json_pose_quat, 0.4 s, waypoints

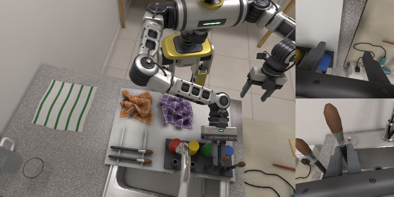R 634 -100 333, 92 -17 -36, -18 -98 1, 10. L 416 111 353, 24 -10 -97, 35 94 0, 72. Base. Camera 702 -379 1011, -45 10 -89, 16 99 3
{"right": {"position": [0.634, -0.100, 0.333], "rotation": [0.054, 0.820, -0.074, 0.565], "gripper": 0.010}, "left": {"position": [0.416, 0.111, 0.353], "rotation": [0.130, 0.176, 0.975, -0.025], "gripper": 0.072}, "base": [0.000, 0.000, 0.000]}

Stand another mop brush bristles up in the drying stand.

{"right": {"position": [0.634, -0.100, 0.312], "gripper": 0.007}}
